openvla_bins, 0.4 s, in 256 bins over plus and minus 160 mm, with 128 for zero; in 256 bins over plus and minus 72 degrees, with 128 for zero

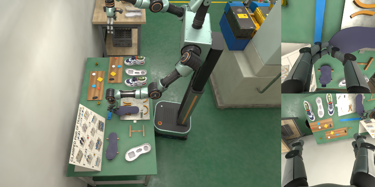R -197 -483 1313, -2 54 84, -15 83 -54, 126, tips 0 -75 146, 12 74 147, -12 74 147. L -220 136 1531, -2 55 84, 100 0 3, 0, tips 0 5 145, 12 -6 146, -12 -7 146. Base. Camera 2323, 2 -54 -84

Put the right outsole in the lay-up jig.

128 128 128 128 128 128 255 128 128 128 128 128 128 128 128 128 158 65 171 128 127 127 0 128 122 122 128 133 125 128 133 125 128 128 128
